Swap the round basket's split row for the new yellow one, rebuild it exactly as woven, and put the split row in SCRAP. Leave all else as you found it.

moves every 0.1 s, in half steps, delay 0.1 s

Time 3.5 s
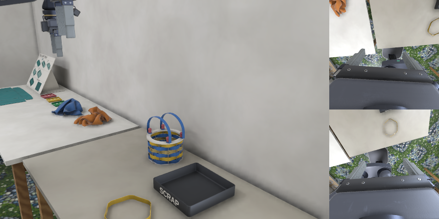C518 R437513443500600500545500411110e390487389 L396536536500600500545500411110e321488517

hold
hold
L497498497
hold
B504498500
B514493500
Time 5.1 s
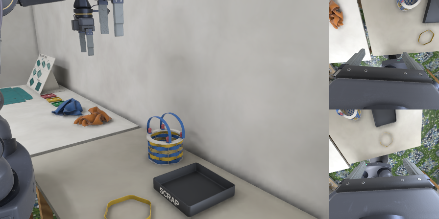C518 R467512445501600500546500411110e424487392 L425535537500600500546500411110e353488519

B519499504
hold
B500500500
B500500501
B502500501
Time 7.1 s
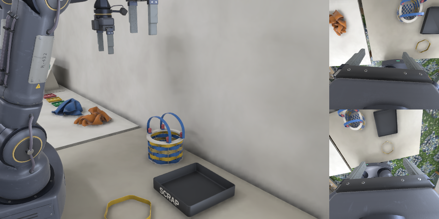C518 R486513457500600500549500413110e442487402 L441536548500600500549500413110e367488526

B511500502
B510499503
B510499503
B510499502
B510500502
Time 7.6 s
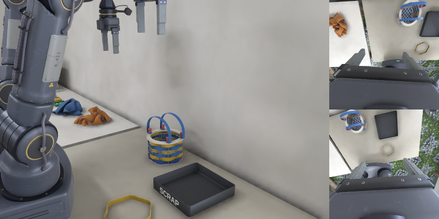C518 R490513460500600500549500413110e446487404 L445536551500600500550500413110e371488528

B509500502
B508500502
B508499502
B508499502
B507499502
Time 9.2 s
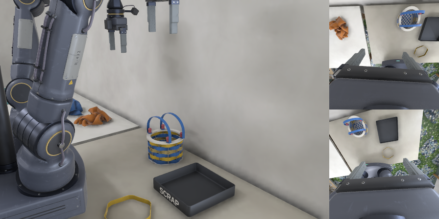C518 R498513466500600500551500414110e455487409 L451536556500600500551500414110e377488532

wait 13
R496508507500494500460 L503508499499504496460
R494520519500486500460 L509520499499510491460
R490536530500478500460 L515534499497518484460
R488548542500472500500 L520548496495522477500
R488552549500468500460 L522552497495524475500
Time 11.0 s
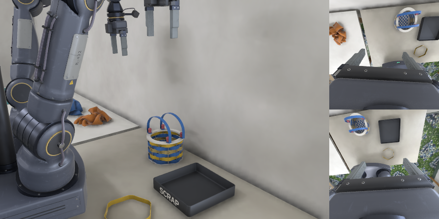C518 R497519471500600500561500421099e456488411 L454542556509600497542494409106e374488532

R488554551500466500460 L526552498495526475460
R488556551502464501460 L526554498495528475460
R487558553502464501460 L525554495496528473460
R488558551501464498467 L525554495494526473460
R486556550501464498500 L525552495494526475460
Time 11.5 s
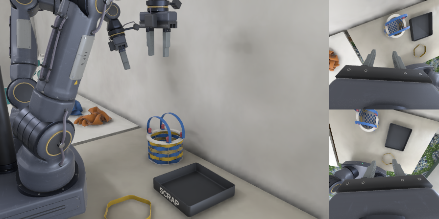C518 R494535486500600499584500445033e460489417 L461557555530595488515483403034e373488533

R485556552502464501500 L525554495495528475500
R488556551502464501500 L525554495496528473500
R488556549500466500500 L523552495496526473500
R488558551500466500500 L523552493495528475500
R487558553500464500500 L523552493495528475500
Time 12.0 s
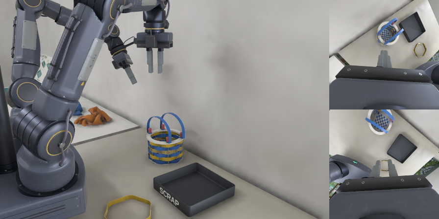C518 R491549499500600500596500473021e464492425 L468571555545586475488478403000e376490538

R488556551503464499500 L523552495496526473500
R488556551503464499500 L523552495494528473500
R488556551500466500500 L521550494494528475500
R487556553500464500500 L521552494496528473500
R488556551502464501500 L521552494496528473500
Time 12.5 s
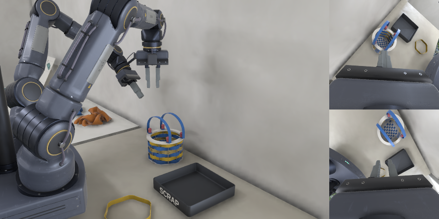C518 R487567515500600499599500511021e471500441 L475588554556570455455479413000e385502555

R488556549502464501500 L521552492495528475500
R488556549501466498500 L521550492495526475500
R488556549501466498500 L519550494496526473500
R488554549502466501500 L517550493495526475500
R489554547502466501500 L517550493495526475500
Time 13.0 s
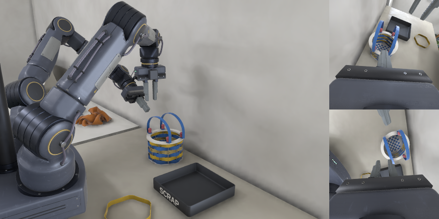C518 R484583530500600500590500544021e474510455 L481602552557553437431490429000e392522572

R491548541500470500500 L517544493497524478500
R490534530500478500500 L512534496497516484500
R494522519503486499500 L508520496499510489500
R498510508503492499500 L501510496500506494500
hold
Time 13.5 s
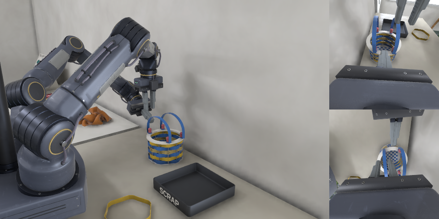C518 R482594539500600500578500562021e475517463 L485612552553542426419500442000e396537578

L499498497
hold
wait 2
R499498496 L499496496
R497496495
R499496496
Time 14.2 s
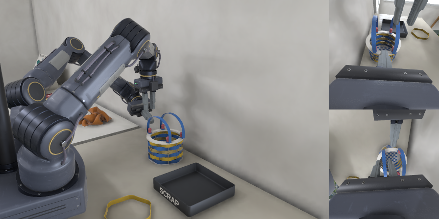C518 R482594539500600500578500562021e475517463 L485612551553542426419500442000e396536578

hold
hold
hold
R497514495 L507506485
R497530495 L517514474
R499544497 L521518469
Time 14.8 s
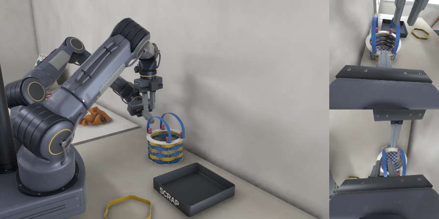C518 R482596539500600500578500562021e475518463 L486613550553542426419500442000e398538578

R499554497 L518520470
R499560496 L511518480
R499558496500500500500 L502516492
R499548497 L499516497
R499538497 L498520499
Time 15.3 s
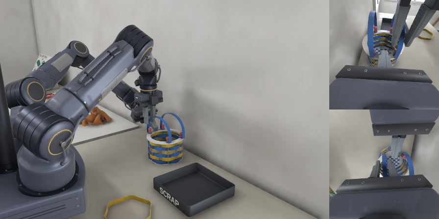C518 R482611539500600500578500562021e477523467 L489618545553542426418500442000e400541578

R499530497e510522508 L498526499
R501526498 L496528499
L496530501
R501504498
hold
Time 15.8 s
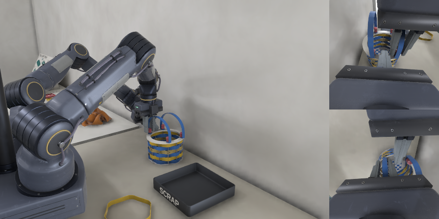C518 R482618539500600500578500562021e479527468 L490618545553539425418501442000e401543579

hold
hold
hold
R500496500
hold
R500498500
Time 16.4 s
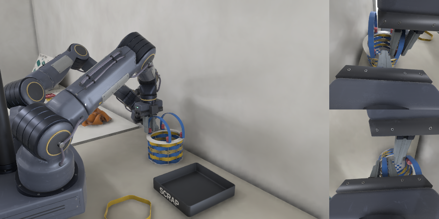C518 R482618539500600500578500562021e478527468 L490618545554538425418501442000e400544579

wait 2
R502498501500500500478 L494532500
L494536500
hold
R501498498
hold
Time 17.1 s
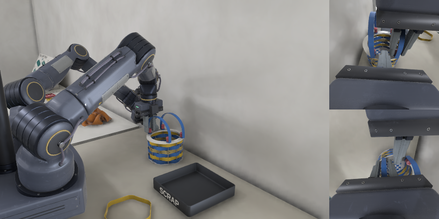C518 R482618539500600500578500562014e478527468 L490618545554538425418501442000e400544579

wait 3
R501492498
R501488498
R501484498
R501480498
R501484498
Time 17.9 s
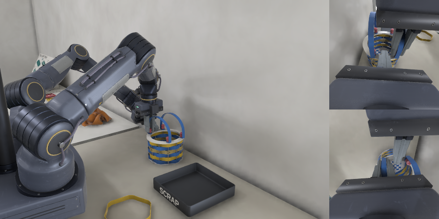C518 R482616539500600500578500562013e478526467 L490618545554538424418501442000e400544579

R501496498
hold
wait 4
R500502500
hold
hold
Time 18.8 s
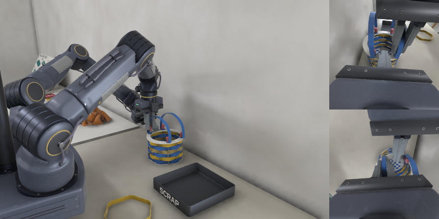C518 R482615539500600500578500562013e478526467 L490618545554538425418501442000e400544579

hold
R501500498
hold
R499502497
R499504497
R501506498
R501506498
R501506498
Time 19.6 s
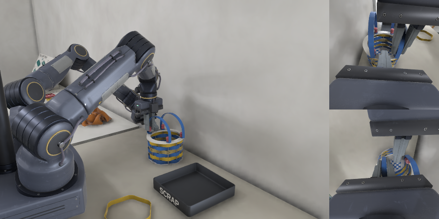C518 R482616539500600500578500562013e478526468 L490618545554538425418501442000e400544579

R501504498
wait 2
R501500498
hold
R501500498500500500510
R501500498500502500509
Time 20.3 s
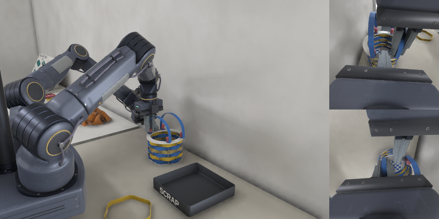C518 R482617539500600500578500562013e478527468 L490618545554538425418501442000e400544579

hold
hold
hold
hold
R500496500
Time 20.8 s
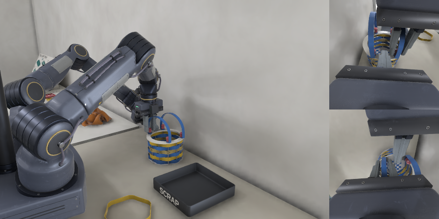C518 R482617539500600500579500562022e478527468 L490618545554538425418501442000e400544579

R500482500
R500462500
R501436498
R504420501
R523430518
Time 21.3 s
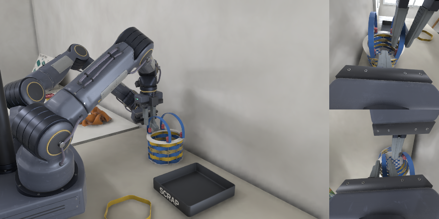C518 R483605539500600500579500562022e477521465 L490618545554538425418501442000e400544579

R547454536
R560488547 L494536500508500509500
R560518547
R539550530
R514570509
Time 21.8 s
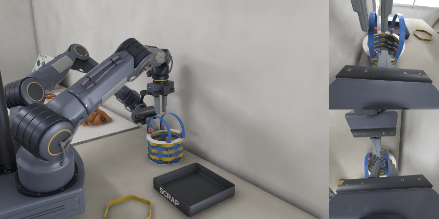C518 R496604550499600500579501562022e476534475 L490618545553538424418501443000e401544579

R504566499
R501554498
R501538498
R501528498
R500514500
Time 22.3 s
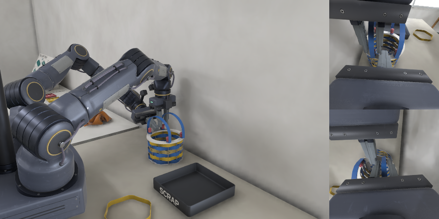C518 R496617550500600500579500562022e477540476 L490618545553538424418501443000e401544579

R498504499
hold
R501498498
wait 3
R501500498500498500478
hold
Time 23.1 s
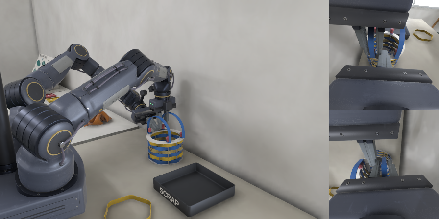C518 R496618550500600500579500562022e477540476 L490618545553538424418501443000e401544579

hold
hold
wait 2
R501496498
R500490500 L492538499
R500484500
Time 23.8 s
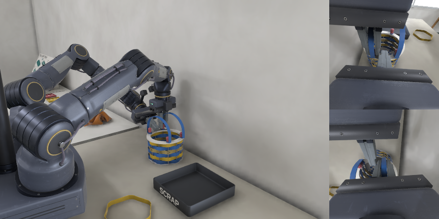C518 R496618550500600500578500562013e477540477 L490618545554538424418501443000e401544579

R500480500
R499486497
R499496497
hold
hold
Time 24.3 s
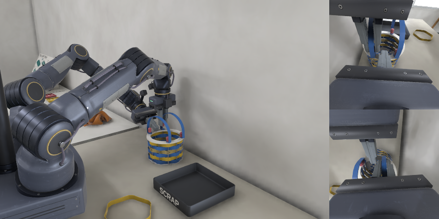C518 R496615550500600500578500562013e477538476 L490618545554537424418501442000e400544579

hold
R501504498
R501506498
R501506498
R500504500
R500504500
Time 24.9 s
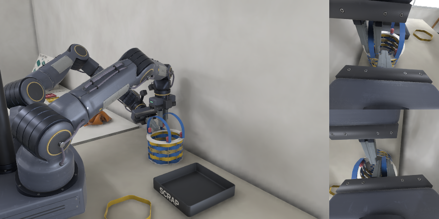C518 R496616550500600500578500562013e477539476 L490618545554537424418501442000e400544579

R501504498
R501506498
R500506500
hold
hold
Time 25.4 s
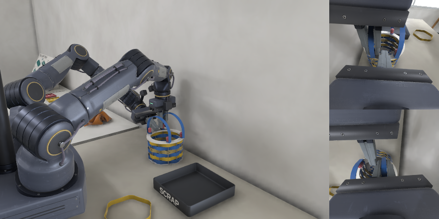C518 R496618550500600500578500562013e477540477 L490618545554538424418501442000e400544579

hold
R501498498500500500510
R501498498500500500509
hold
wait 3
R501490498 L494532498
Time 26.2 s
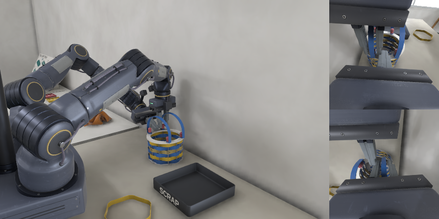C518 R496617550500600500578500562022e477540477 L490618545554537424418501442000e400544579

R500472500 L496524499
R498444499 L496512499
R499418497 L498502499
R504410487505500504500 L496488501510500508500
R513420466512502508500 L490470505515500511500
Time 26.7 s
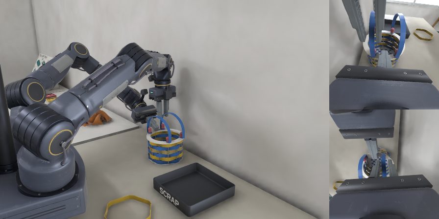C518 R497601550499600501578500562022e476532474 L489617546552542426418500442000e400541578

R526442441518502514500e553448414 L486446510520498515500
R536472421525502519500e572460385 L479428518527498519500
R542496411529502522500e572474372 L479420520530500523500
R541500408530502525500 L482422517529500522500
R542498411530500525500 L495436509530498523500
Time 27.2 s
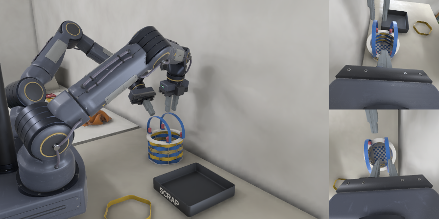C518 R506594529482595525580499561022e492521442 L485598551543567440419500441000e398515564

R542496411530500523500 L514458490530498525500
R539502420530502523500 L535480471530498523500
R532510435530502523500 L549496459530498523500
R518522458530502525500 L555504453530498523500
R504534480530502525500 L557506449530498523500
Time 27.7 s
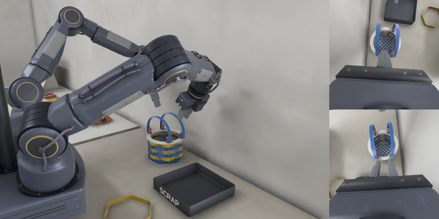C518 R516596510463578551581499559022e501529414 L495593543527589464420499439000e410506548

R494542500529502522500 L556504451530498523500
R488548511530502523500 L556502451530498523500
R487550515530502523500 L554502450530498523500
R489548513529502522500 L551502454529500522500
R490538511523502518500 L544502462523500518500
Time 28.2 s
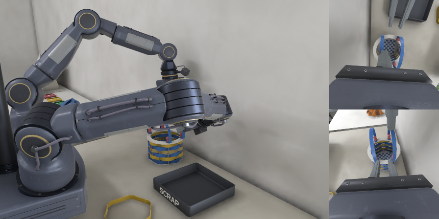C518 R514608512450551570582500558022e509552406 L510594530506599491421500438000e432511528

R491528510517500512500 L530500474517498512500
R494516506510500508500 L514500483511498506500
hold
L498500499
hold
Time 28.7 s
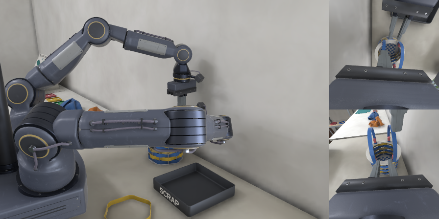C518 R513612514448541574582500557022e510561405 L515594526500600501422500437000e439515521

hold
hold
hold
R494498500 L495500503
R493498502 L494500504
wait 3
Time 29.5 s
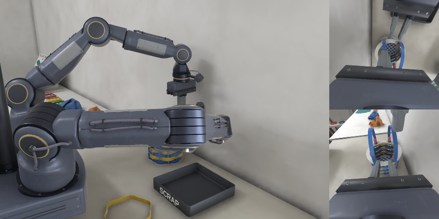C518 R512612514448542574582500558022e510561405 L515594526500600500422500437000e439515521

R498498499500500500478 L498498499499500502522
hold
hold
hold
hold
hold
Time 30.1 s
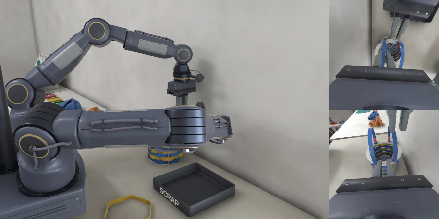C518 R513612514448542574582501558000e510561405 L515594526499600500422500437022e439516521

R494504506 L497506501
R486510517 L497520501
R481516525499498497500 L498536499
R480518529 L498548499
R484518524 L496556501498500499500e515520499
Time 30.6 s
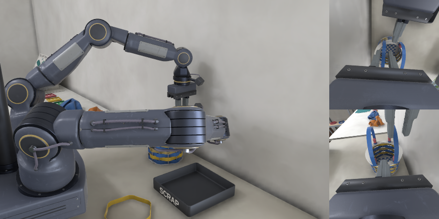C518 R510615518447542574581500558000e510563409 L515600526499600500422499438022e441518522

R490516511 L496558501
R495516503 L498554499
R498518499 L498544499
R499524497 L498534499
R499528497 L497528501
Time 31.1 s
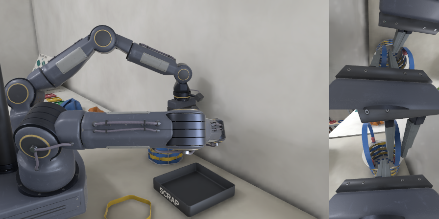C518 R509618521447541574581499558000e510566410 L515614526499600499422499437022e444523522

R499530497 L497520501
R497530497
L499500502
hold
hold
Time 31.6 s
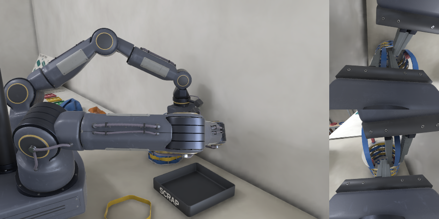C518 R509618520447539575581499558000e510567410 L515618526499600499422499438022e445524522

hold
hold
L500496500
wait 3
L499498502500500500478
hold
hold
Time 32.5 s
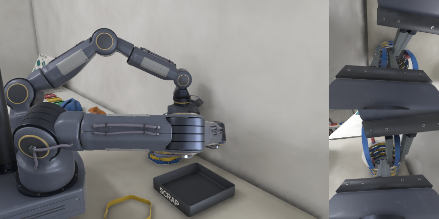C518 R509618520447539575581499558000e510567410 L515618526499600499422499437022e445524522

L497500501
hold
hold
R497532497 L497496501
R497536497 L497492501
R497538497 L499486502
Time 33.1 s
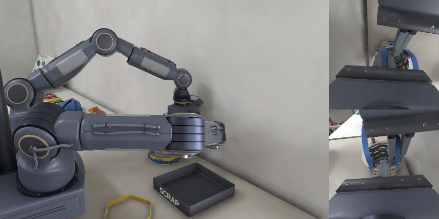C518 R509618520447539575581499558000e510567410 L515618526499600499422499438013e445524522

L499482502
L499480502
L499478502
hold
hold
